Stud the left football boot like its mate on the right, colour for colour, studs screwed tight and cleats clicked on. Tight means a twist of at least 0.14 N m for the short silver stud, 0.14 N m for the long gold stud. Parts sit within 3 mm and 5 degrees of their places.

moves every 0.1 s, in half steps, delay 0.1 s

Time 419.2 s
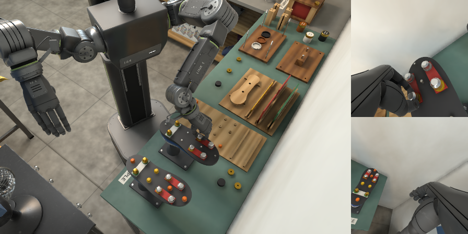C556 R429635339500600500553500415081t513490603i518589604m503590605r489590602l476588586e362620402 L526705363500600501415499552005t513473604i513449605m505463557r492467551l483467546e538627434

L500498503498646501500
L500498503497646500500
L500498503498644501500t501485495m500499498r499499498l500499499
L500498503497638503500
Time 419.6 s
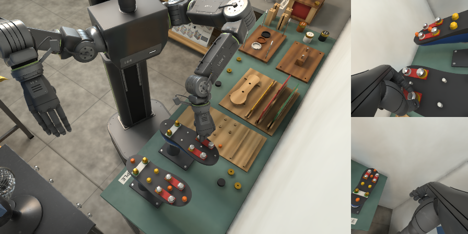C556 R429635339500600500553500415081t513490603i518589604m503590605r489590602l476588586e362620402 L525705364501600502481498598005t512473604i513448605m505463554r492467549l483467545e557634446

L501498502495632504500
L503498500495632504500
L501498502495632504500r500499499l500499499
L500498500495602504500
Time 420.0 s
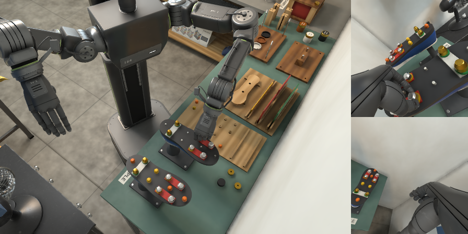C556 R429635339500600500553500415081t513490603i518589604m503590605r489590602l476588586e362620402 L526705364501600502554498584005t513473604i513448605m505462553r492466548l482466544e566647450

L498498501495556504500t501488496i502512496
L498498501498484501500t500495499i501504499e501486504
L500498503502422499500t499500500i500499500r500501501l500501501
L500498503502386499500t499501500i500498500
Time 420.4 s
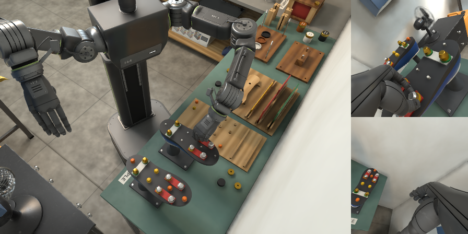C556 R429635339500600500553500415081t513490603i518589604m503590605r489590602l476588586e362620402 L526705363500600500572500569007t514475605i514448605m505462553r492465547l482466543e566656448

L500498503498376501500t500501500i500498500
L498498504497372500500t501502500i500498500e465412493
L500496503497364500500t501503500i500497500
L500496500497358500500i499497500
